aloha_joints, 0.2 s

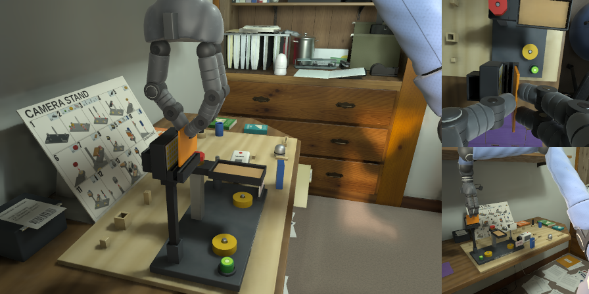R joints -19 147 26 98 -74 51 -2, 693 -421 308, -1 1 -100, -65 76 1, 0, tips 0 -10 176, 15 10 177, -15 10 178. Torso joints 413. Base. Camera 913 -4 461, -51 -77 -39, -83 56 0
[-0.327, 2.564, 0.446, 1.713, -1.289, 0.894, -0.032, 0.00, 0.000, -0.010, 0.176, 0.015, 0.010, 0.177, -0.015, 0.010, 0.178, 0.413, 0.000, 0.000, 0.000]

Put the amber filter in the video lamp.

[-0.323, 2.556, 0.453, 1.733, -1.275, 0.871, -0.024, 0.00, 0.000, 0.003, 0.170, 0.015, 0.001, 0.174, -0.015, -0.001, 0.173, 0.413, 0.000, 0.000, 0.000]
